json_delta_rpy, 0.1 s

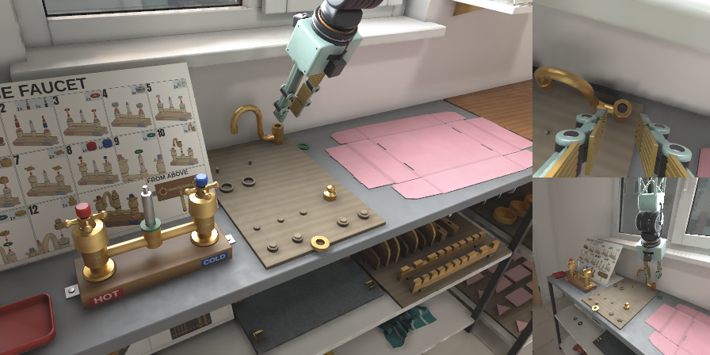R 850 122 905, 46 3 -89, 14 -99 4, 39. Camera 109 617 1303, 71 -42 -56, -48 -87 5

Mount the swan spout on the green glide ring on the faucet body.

{"arm": {"position": {"x": 2.4, "y": 0.6, "z": -4.3}}}
